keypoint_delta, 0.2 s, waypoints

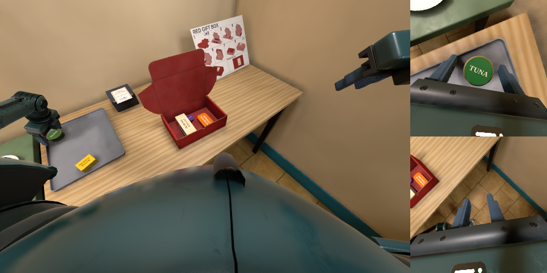R 335 184 280, 6 88 47, 100 -8 3, 33. L -701 504 370, -45 89 -3, -5 0 100, 84. Base. Head 7 55. Camera 532, 0 81 58, 100 0 0

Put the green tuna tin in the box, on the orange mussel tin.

R501500501500500500500500499 L499498500504500464500500536 B500500500
